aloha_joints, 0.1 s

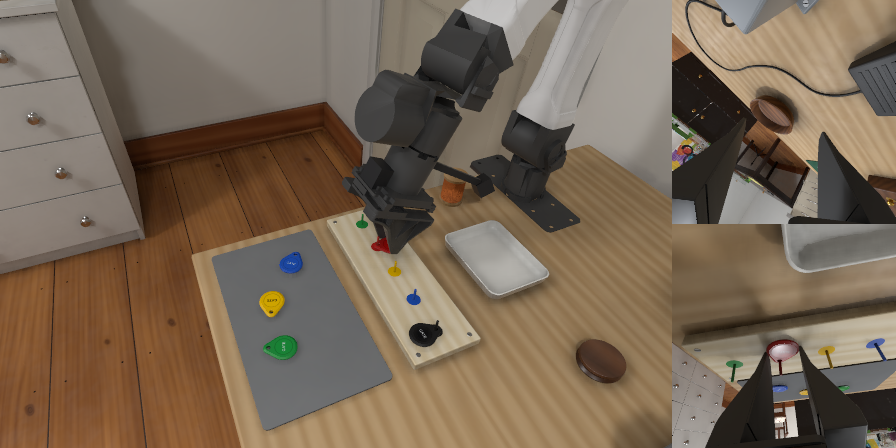R joints 10 -8 136 28 93 6, 333 -259 786, 42 1 -91, -4 100 0, 31. L joints -13 -34 135 40 80 28, 307 303 882, 63 -4 -78, -46 79 -42, 75. Camera 581 114 1225, -29 -67 -68, -92 39 1
[-0.219, -0.589, 2.364, 0.703, 1.391, 0.492, 1.00, 0.166, -0.148, 2.369, 0.485, 1.627, 0.113, 0.41]

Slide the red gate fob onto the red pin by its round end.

[-0.219, -0.589, 2.364, 0.703, 1.391, 0.492, 1.00, 0.166, -0.148, 2.369, 0.486, 1.627, 0.113, 0.61]
